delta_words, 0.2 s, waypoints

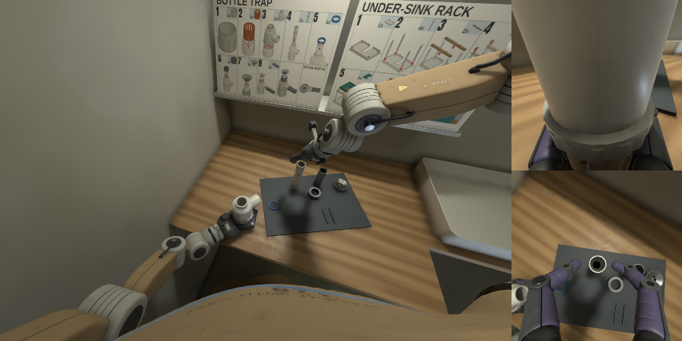R 170 452 419, -10 87 49, 98 0 20, 46, tips 0 -32 145, 0 31 146. L -10 612 307, 79 7 60, 60 0 -80, 1, tips 0 14 140, 0 -3 140. Base. Camera 638, 0 77 63, 100 0 0

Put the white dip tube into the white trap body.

R right 4 away 3 tipaway 1 ccw 1 close 1t500500500i500500500 L right 0 close 1t500482491i500516493 B500500500
